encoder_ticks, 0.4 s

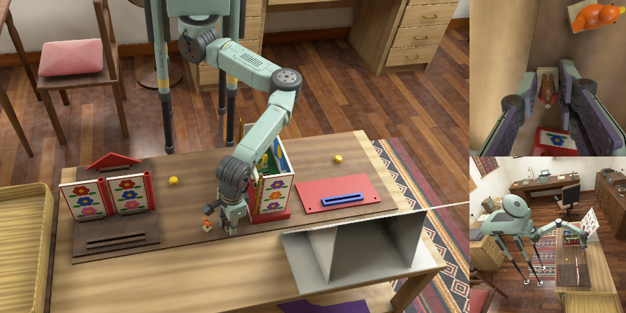R joints -46 91 93 86 89 88 33, 800 31 770, 0 1 -100, -95 -30 0, 21. Torso joints 612. Base. Camera 1439 -100 1782, -66 14 -74, 15 99 5
1527,3079,3103,3024,3065,3046,2420,21,612,0,0,2048

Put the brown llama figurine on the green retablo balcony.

1526,3118,3070,3023,3029,3082,2421,0,612,0,0,2048
